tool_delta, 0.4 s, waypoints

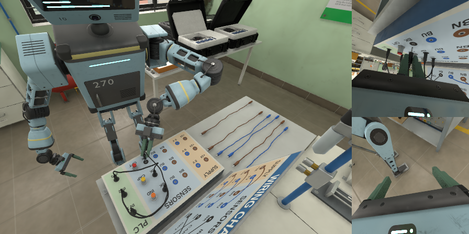R -642 1031 568, 68 73 5, 2 5 -100, 110. L -113 589 392, -17 65 -74, 98 1 -22, 12. Base. Camera 1512, 2 69 73, 100 -3 0

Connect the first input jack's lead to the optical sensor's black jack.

L509502508500500500488 B500500500
